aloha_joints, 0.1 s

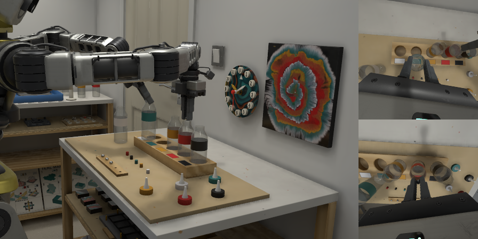R joints 93 26 -88 64 -89 94 -147, 563 -171 177, 0 0 -100, 9 -100 0, 10. L joints 101 22 -96 96 73 -68 59, 535 6 209, 50 -19 -85, -35 -94 0, 29. Torso joints 435. Base. Camera -306 -1143 448, 64 74 -21, 76 -65 3
[1.758, 0.382, -1.683, 1.669, 1.272, -1.187, 1.022, 0.27, 1.628, 0.454, -1.540, 1.124, -1.546, 1.641, -2.562, 0.10, 0.435, 0.000, 0.000, 0.000]

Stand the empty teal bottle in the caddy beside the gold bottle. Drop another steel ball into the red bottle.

[1.738, 0.336, -1.676, 1.558, 1.275, -1.165, 0.958, 0.23, 1.626, 0.449, -1.541, 1.116, -1.547, 1.639, -2.565, 0.07, 0.435, 0.000, 0.000, 0.000]
